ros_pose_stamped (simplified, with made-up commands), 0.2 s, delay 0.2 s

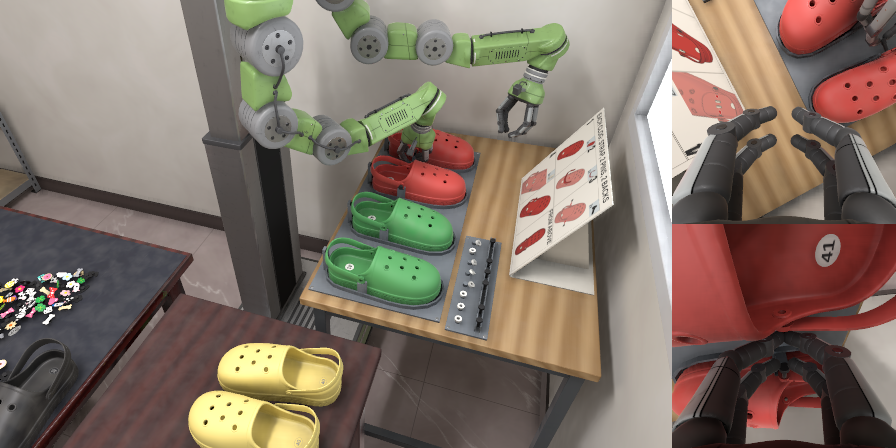R 311 213 53, -17 31 -94, -98 0 18, 0, tips 18 -6 146, 18 7 146, -18 12 147, -18 -12 147. L 571 290 150, -21 -28 -94, -88 46 6, 16, tips 18 16 147, 18 -16 146, -18 -16 147, -18 16 147. Base. Camera 547 -1045 898, -28 70 -66, 94 34 -3
right_pose: {position: {x: 0.3110, y: 0.2127, z: 0.0533}, orientation: {x: -0.686, y: 0.705, z: 0.171, w: 0.048}}
right_gripper: {position: 0.0000}
right_thumb: {thumb_x: 0.0184, thumb_y: -0.0061, thumb_z: 0.1462}
right_index: {index_x: 0.0184, index_y: 0.0070, index_z: 0.1459}
right_middle: {middle_x: -0.0184, middle_y: 0.0121, middle_z: 0.1472}
right_ring: {ring_x: -0.0184, ring_y: -0.0123, ring_z: 0.1469}
left_pose: {position: {x: 0.5713, y: 0.2900, z: 0.1503}, orientation: {x: 0.514, y: -0.839, z: 0.066, w: 0.165}}
left_gripper: {position: 0.0156}
left_thumb: {thumb_x: 0.0184, thumb_y: 0.0157, thumb_z: 0.1468}
left_index: {index_x: 0.0184, index_y: -0.0158, index_z: 0.1464}
left_middle: {middle_x: -0.0184, middle_y: -0.0162, middle_z: 0.1466}
left_ring: {ring_x: -0.0184, ring_y: 0.0164, ring_z: 0.1467}
base: {forward: 0.0000, left: 0.0000, turn_left: 0.000}

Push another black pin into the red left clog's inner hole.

right_pose: {position: {x: 0.3163, y: 0.2137, z: 0.0834}, orientation: {x: -0.687, y: 0.705, z: 0.170, w: 0.047}}
right_thumb: {thumb_x: 0.0184, thumb_y: -0.0040, thumb_z: 0.1456}
right_index: {index_x: 0.0184, index_y: 0.0038, index_z: 0.1444}
right_middle: {middle_x: -0.0184, middle_y: 0.0051, middle_z: 0.1448}
right_ring: {ring_x: -0.0184, ring_y: -0.0055, ring_z: 0.1450}
left_pose: {position: {x: 0.5714, y: 0.2903, z: 0.1501}, orientation: {x: 0.514, y: -0.839, z: 0.066, w: 0.165}}
left_gripper: {position: 0.0155}
left_index: {index_x: 0.0184, index_y: -0.0164, index_z: 0.1469}
left_middle: {middle_x: -0.0184, middle_y: -0.0161, middle_z: 0.1467}
left_ring: {ring_x: -0.0184, ring_y: 0.0163, ring_z: 0.1467}
base: {forward: -0.0001, left: 0.0000, turn_left: 0.000}
